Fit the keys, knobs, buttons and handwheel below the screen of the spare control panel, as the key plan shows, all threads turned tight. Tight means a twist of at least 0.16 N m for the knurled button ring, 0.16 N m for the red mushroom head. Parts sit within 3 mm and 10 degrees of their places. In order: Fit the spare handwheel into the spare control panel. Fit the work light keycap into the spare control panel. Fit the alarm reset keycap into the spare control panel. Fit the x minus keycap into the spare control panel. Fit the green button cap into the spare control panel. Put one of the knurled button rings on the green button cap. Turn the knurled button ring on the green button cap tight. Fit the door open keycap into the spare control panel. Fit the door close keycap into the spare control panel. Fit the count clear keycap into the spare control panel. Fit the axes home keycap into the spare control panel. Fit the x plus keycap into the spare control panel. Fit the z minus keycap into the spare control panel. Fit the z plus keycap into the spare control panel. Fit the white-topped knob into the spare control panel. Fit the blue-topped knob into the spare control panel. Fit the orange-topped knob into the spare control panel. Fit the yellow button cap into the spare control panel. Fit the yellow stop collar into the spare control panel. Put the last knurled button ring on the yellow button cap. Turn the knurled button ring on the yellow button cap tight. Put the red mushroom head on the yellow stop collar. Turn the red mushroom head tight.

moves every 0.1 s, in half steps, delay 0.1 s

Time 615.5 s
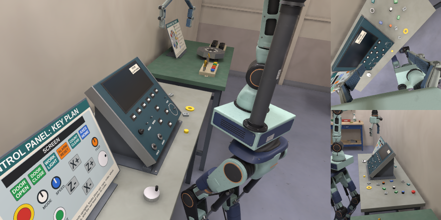C528 R515548534499600500578500562138e595490500

hold
B499501502
B498505509
B496511518
B493516527
B490521534
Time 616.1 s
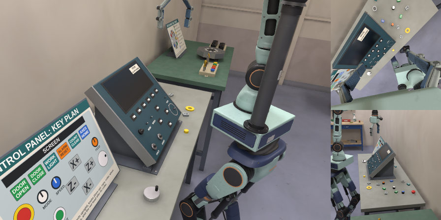C528 R512548528499600500576501565138e594490498

B488525541
B487528547
B485531553
B484533557
B483535560
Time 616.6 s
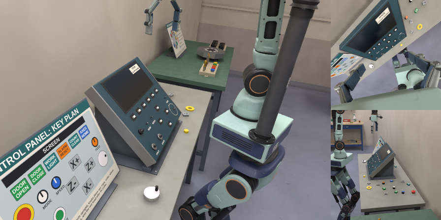C528 R500548496500600500564500577138e587490482

B483535560
B483535560
B483534558
B484533556
B486530552
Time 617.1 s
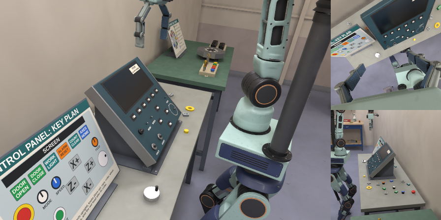C528 R494548447500600500543500590138e581490453

B487528548
B489524540
B491519533
B493514525
B495510517
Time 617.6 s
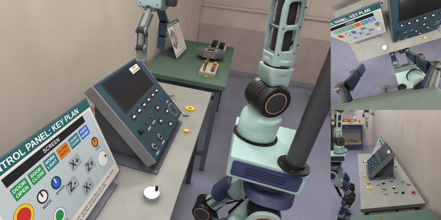C528 R496548420500600500530500595138e581490439

B498505508
hold
hold
hold
hold
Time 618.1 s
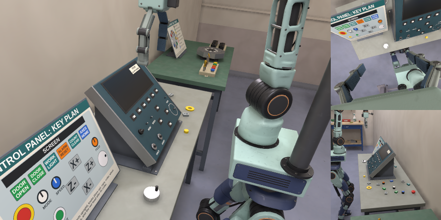C528 R496548417500600500528500596138e581490436

hold
hold
R500524498500494500460
R500550498500486500460
R498582496500476500460
R498608494500466500460
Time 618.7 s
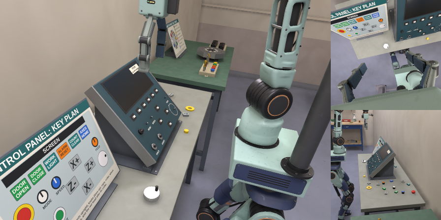C528 R496556416500600500521500598119e582490436

R502622494500462500460
R508624496500460502470
R514624497500458502500
R516626497500458500500
R514626497500458500500
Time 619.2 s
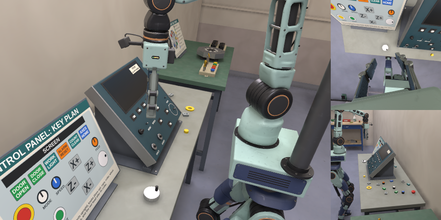C528 R497586415500600500487500599068e579490435

R512626496500458500500
R512622496500458502500
R512624496498458502500
R510626496498458500500
R508622496500460500500
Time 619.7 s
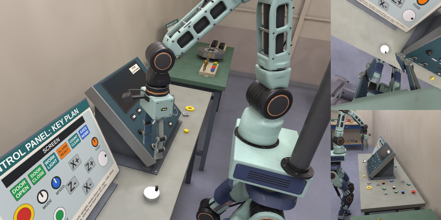C528 R501624414500600500446500584068e559495431

R510614496500462502500
R512604498500468502500
R506580500500480502500
R502558500
R500528500
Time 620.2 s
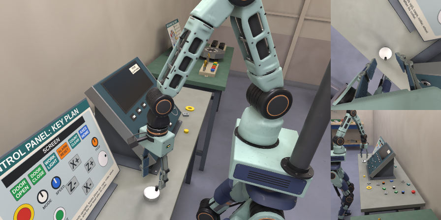C528 R503652413500600500425500566068e540505427

hold
hold
hold
hold
R500506498
R498512498
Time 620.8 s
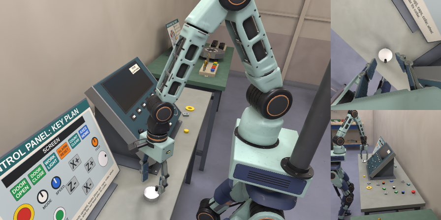C528 R503654413500600500425500566068e540505426

R498520498
R500524498
R500524498
R500520500
R500514502
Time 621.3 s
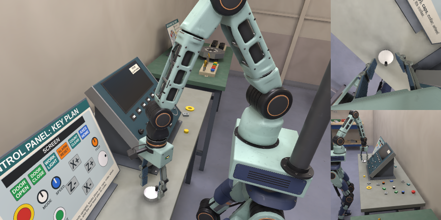C528 R503659412500600500425500566068e535508425

R500506500500500500478
R500502500
hold
hold
hold
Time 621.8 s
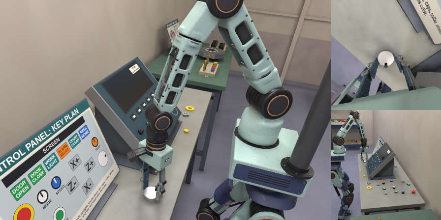C528 R503661412500600500425500566055e534510424

hold
hold
hold
R498478500500502500500
R494454502500508500500
R478428503500526500500
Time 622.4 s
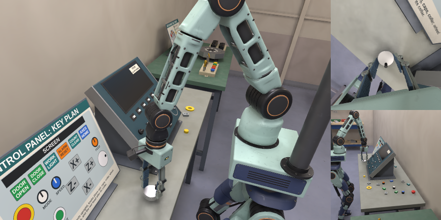C528 R503656413500600500427500568055e537507425

R458410508500540500500
R443398516500546500500
R437390521500544500500
R439390530500544500500
R442396538500542500500
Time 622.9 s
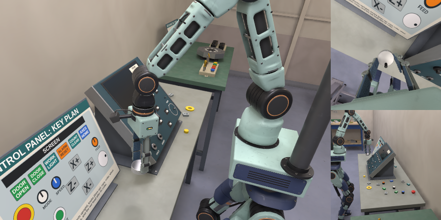C528 R489629417500600500459500591055e551498430

R442394546500544502500
R444398554502544502500
R449402562502548502500
R453406572500550502500
R461412580500552502500
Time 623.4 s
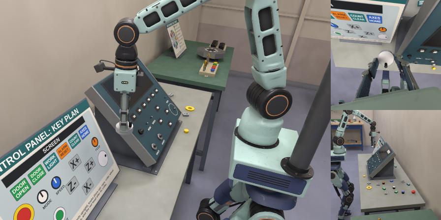C528 R474601433499600500502500600055e556496434

R466416589500554504500
R474426597500556504500e498500510
R484434605500558504500
R491442612500562504500
R499452618500566506500
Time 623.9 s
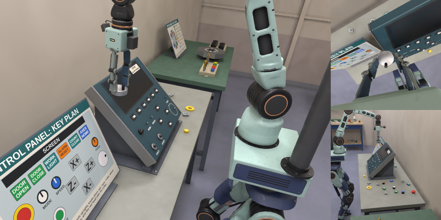C528 R468581460496600500555502584055e555496438

R509464620500566506500
R517474623500568506500
R527486623498568508500
R535494622498568510500
R543504618496570510500
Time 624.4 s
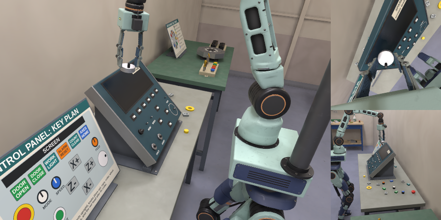C528 R472575491491600502591508540055e554497444

R547514614496572510500
R553522612496572510500
R562528609494574512500
R568536601491578514500
R572544595489580516500
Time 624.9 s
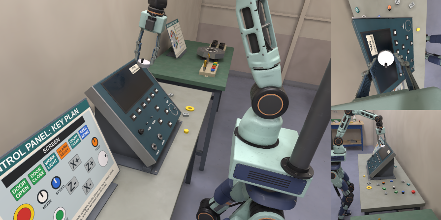C528 R489582524482598505591519464055e554498453

R576552587487582517500
R581556579485586519500
R585562566481590521500e501506522
R586566552479592523500e503506522
R583568533475592523500
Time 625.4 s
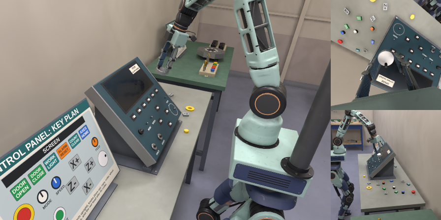C528 R508596543470595508539520410055e555499459

R581568517473592525500
R574566499471588529500
R569566485467588531500
R561562470463584530500
R552560458459584532500
